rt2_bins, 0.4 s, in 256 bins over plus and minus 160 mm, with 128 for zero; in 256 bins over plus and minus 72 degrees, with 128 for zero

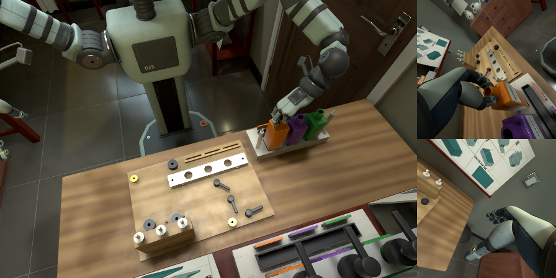R 476 -329 1138, 1 1 -100, 96 -29 0, 81, tips 13 -10 103, 18 89 104, 3 90 105, -11 90 102. L 491 312 959, -2 -1 -100, -24 97 -1, 17, tips 12 -24 104, 20 -53 106, 5 -55 105, -8 -36 47. Base. Camera 852 -3 1536, -52 12 -84, 28 96 -3

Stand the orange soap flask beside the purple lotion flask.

0 128 128 128 128 128 128 0 128 128 128 128 128 128 128 128 128 128 128 128 127 128 123 128 128 128 246 128 128 128 128 128 128 128 129 127 128 128 128 128 128 128
